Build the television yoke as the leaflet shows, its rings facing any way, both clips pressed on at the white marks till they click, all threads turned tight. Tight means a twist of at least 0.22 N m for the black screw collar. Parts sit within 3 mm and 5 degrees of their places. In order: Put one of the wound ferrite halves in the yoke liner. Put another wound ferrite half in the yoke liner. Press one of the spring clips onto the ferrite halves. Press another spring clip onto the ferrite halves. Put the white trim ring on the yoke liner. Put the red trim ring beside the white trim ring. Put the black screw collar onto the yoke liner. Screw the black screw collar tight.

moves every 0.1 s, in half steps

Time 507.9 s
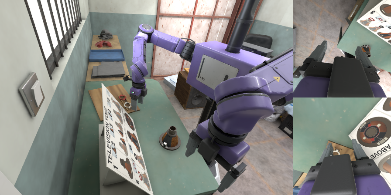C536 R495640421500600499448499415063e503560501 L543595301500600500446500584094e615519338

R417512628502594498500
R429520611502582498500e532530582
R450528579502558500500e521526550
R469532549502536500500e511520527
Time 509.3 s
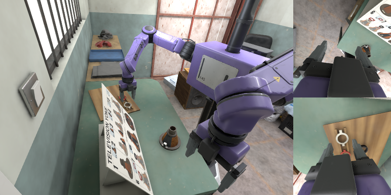C536 R481647442500600500412500453063e509565517 L543595301500600500446500584094e615519338

R498546502
R500548502
R500542500
R502536500
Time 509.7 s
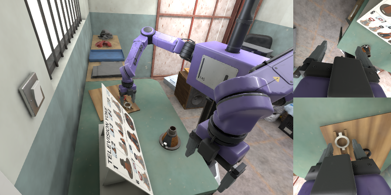C536 R481655442500600500412500453063e507567515 L543595301500600500446500584094e615519338

R500528500
R500520500
hold
hold
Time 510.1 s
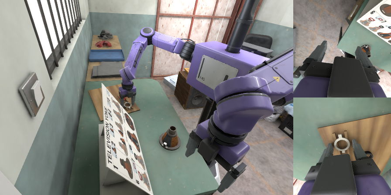C536 R481658442500600500412500453063e507568514 L543595301500600500446500584094e615519338

hold
hold
R500500500500500500460
R500500500500500500460
R500500500500500500460
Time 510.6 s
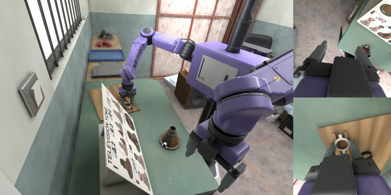C536 R481658442500600500412500453048e507568514 L543595301500600500446500584094e615519338

R500500500500500500490
R502500500500500500490
R502500500500500500490
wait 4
R500486500
R502472496
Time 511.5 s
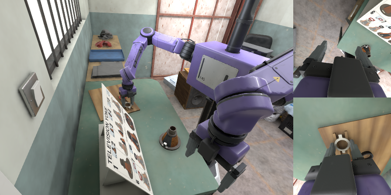C536 R481657442500600500412500453048e507568514 L543595301500600500446500584094e615519338

R518456478e502490502
R541448456
R567448428
R586450408
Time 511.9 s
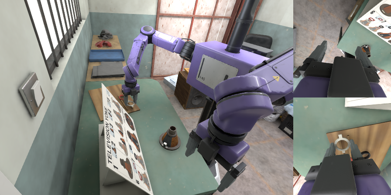C536 R487649435500600500411500453048e506565512 L543594301500600500446500584094e615519338

R597454393
R604458388e478456399
R606460388e483458392
R608460388e489460386
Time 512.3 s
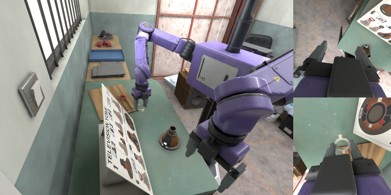C536 R503642417500600501411500453048e503558497 L543595301500600500446500584094e615519338

R608460388e498458381
R608460386e506460376
R606462386e517462373
R606462386e525466372
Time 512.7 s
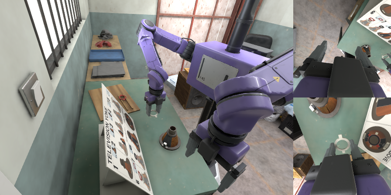C536 R520636399500600501412500453048e503551478 L543595301500600500446500584094e615519338

R606464386e533472373
R604466388e541478375
R595480399e541490388
R581496414e538502403
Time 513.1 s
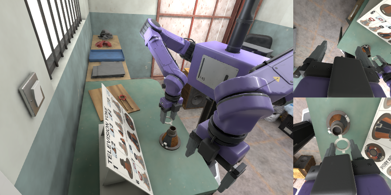C536 R536632382500600501412500453048e509547458 L543595301500600500446500584094e615519338

R554514443
R527524469
R507522489
R500514498
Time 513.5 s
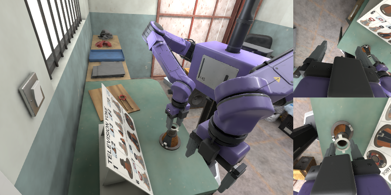C536 R541635377500600500412500453048e512548449 L543595301500600500446500584094e615519338

hold
hold
hold
hold
hold
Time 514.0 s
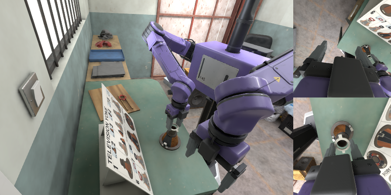C536 R541635377500600500412500453048e512549449 L543595301500600500446500584094e615519338

hold
hold
R500506500
R498512500
R498516500
